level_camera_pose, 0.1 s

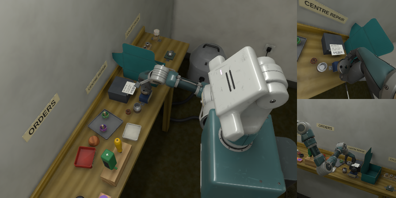R -17 1032 830, 0 100 0, -50 0 87, 48, tips 15 15 124, 22 78 126, 4 79 126, -12 71 122, -28 73 109. Base. Camera 1185, 0 81 59, 100 0 0
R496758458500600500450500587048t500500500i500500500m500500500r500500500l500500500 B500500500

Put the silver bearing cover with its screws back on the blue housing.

R495759466500600500441500580033t502523496i499486498m501491498
